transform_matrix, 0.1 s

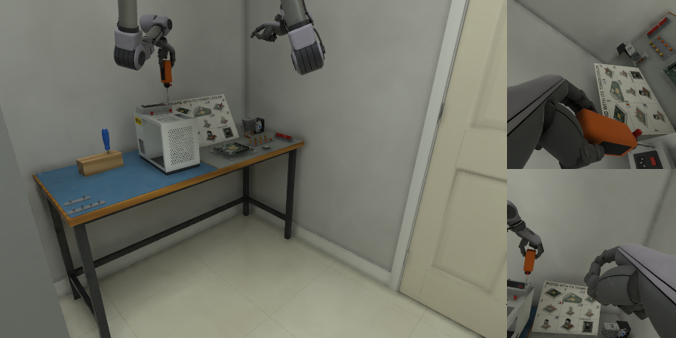R 418 -141 1331, 13 60 -79, 75 46 47, 0, tips 33 78 95, 26 110 121, 5 40 64, -11 38 58, -27 36 55. L 520 338 1225, 14 24 -96, -93 38 -4, 35, tips 10 -21 124, 23 -71 126, 5 -71 125, -12 -43 55, -28 -40 51. Base. Camera -1040 -328 1353, 91 13 -38, 14 -99 1
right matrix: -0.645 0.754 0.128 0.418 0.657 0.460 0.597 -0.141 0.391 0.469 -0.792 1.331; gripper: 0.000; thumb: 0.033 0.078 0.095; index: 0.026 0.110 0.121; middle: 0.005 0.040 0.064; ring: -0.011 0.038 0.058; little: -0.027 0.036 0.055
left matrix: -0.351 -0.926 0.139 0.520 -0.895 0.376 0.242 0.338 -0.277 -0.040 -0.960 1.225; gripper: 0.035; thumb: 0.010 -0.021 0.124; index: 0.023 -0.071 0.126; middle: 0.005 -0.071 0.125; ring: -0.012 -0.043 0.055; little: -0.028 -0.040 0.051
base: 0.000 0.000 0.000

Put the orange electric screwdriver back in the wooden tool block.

right little: -0.027 0.035 0.055
left matrix: -0.322 -0.939 0.123 0.520 -0.904 0.344 0.256 0.340 -0.283 -0.029 -0.959 1.230; gripper: 0.020; thumb: 0.011 -0.064 0.106; index: 0.021 -0.045 0.117; middle: 0.005 -0.048 0.116; little: -0.027 -0.040 0.051
